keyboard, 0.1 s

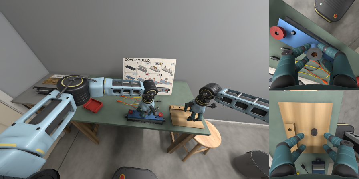R 355 526 297, 0 100 0, -10 0 -99, 50, tips 18 -34 131, 19 33 131, -19 33 131, -19 -33 131. L 69 518 307, 0 100 0, -90 0 -43, 16, tips 19 16 129, 19 -17 130, -19 -17 130, -19 17 130. Base. Camera 591, 0 70 71, 100 0 0

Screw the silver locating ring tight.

L> d1 r1 x15 thumb 0 5 3 index 0 -8 7 middle 0 -8 7 ring 0 8 8
